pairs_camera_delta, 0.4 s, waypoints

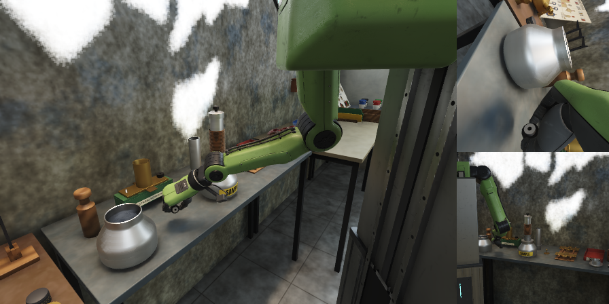R -172 182 759, -25 59 77, -91 14 -40, 12, tips 15 28 124, 15 65 125, 6 44 67, -10 41 59. Base. Camera 480, -2 -94 -34

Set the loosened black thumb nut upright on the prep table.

position x=+3 y=+7 z=+2 rotation rx=+4.4 ry=-3.6 rz=-2.6 grip=-12 thumb thumb_x=+0 thumb_y=+5 thumb_z=-1 index index_x=+0 index_y=-4 index_z=-1 middle middle_x=+0 middle_y=+0 middle_z=+0 ring ring_x=+0 ring_y=+0 ring_z=+0 | base forward=+0 left=+0 turn_left=+0.0
